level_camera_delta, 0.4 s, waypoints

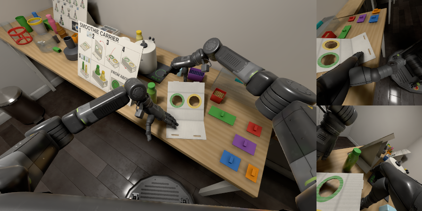R 79 502 516, -22 98 0, -94 -21 26, 70, tips 15 -12 123, 16 101 125, 6 43 74, -10 40 66, -21 40 59. L -25 595 289, -22 95 -24, -97 -24 -5, 96, tips 112 -17 71, 27 -145 95, 9 -159 94, -14 -150 91, -23 -33 62. Base. Camera 607, 0 82 57, 100 0 0

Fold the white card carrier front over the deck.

R499464467489528489501t500500500i500504498m500500500r500499500l500500500 L496508498498499507500t500500500i500501501m496506508r497505506l500500501 B500500500
